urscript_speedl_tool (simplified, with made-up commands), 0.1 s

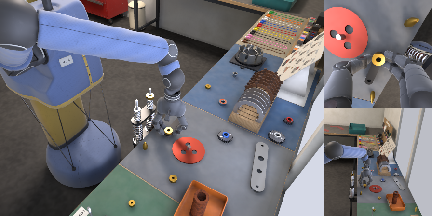R 56 749 674, -1 100 0, -96 -1 28, 29, tips 0 -27 177, 15 25 178, -15 23 178. Base. Camera 782, 2 68 73, 100 -3 0

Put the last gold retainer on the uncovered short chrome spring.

speedl(in_tool([0.000, 0.000, 0.000, 0.00, 0.00, 0.00]), a=5)
rq_move(235)
set_thumb([0.000, 0.035, -0.013])
set_index([0.000, -0.021, -0.009])
set_middle([0.000, -0.013, -0.012])
set_base([0.000, 0.000, 0.00])
